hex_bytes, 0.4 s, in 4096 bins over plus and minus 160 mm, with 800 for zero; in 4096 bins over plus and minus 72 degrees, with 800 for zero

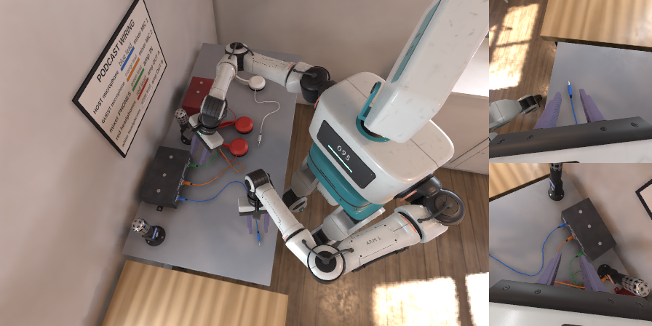R -182 857 463, -32 94 -11, -62 -12 78, 46. L 37 993 223, 3 93 -37, -100 0 -10, 46. Base. Camera 1854, -1 89 45, 100 1 0

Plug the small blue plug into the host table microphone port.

800800800800800800A327E07F99628107F77F7BF9800800800
